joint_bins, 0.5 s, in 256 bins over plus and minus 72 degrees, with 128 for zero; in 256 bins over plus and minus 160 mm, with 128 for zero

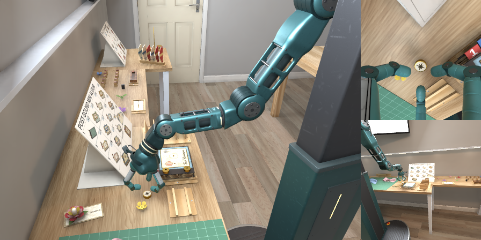R joints -81 21 62 13 -45 160, 140 479 35, 0 0 -100, 8 -100 0, 41, tips 0 -29 136, 25 14 137, -25 14 136. Torso joints 767. Base. Camera -529 586 709, 81 -27 -52, -31 -95 1

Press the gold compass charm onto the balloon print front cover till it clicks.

128 133 107 133 143 121 71 128 128 128 128 128 128 128 128 128 128 128 128 128
